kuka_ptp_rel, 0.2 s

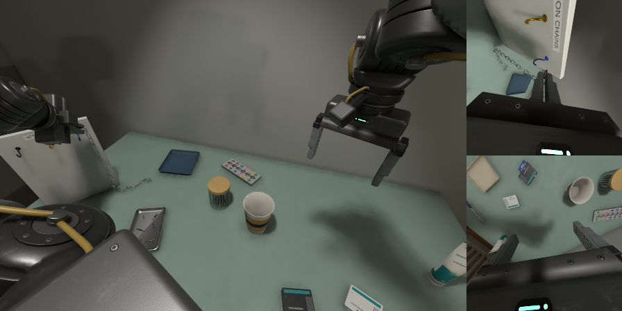R joints 145 -17 -129 80 -36 60 -161, 478 81 323, 0 0 -100, 0 100 0, 110. L joints 63 136 -58 131 -58 -15 53, 219 710 281, 48 55 -68, 45 52 73, 5. Torso joints 653. Base. Camera 116 55 580, 60 50 -62, 64 -77 0

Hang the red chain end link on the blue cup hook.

L: PTP_REL {A1 0.17, A2 -0.05, A3 -0.29, A4 0.01, A5 0.08, A6 -0.18, A7 -0.13}
L: GRIP(5.0)
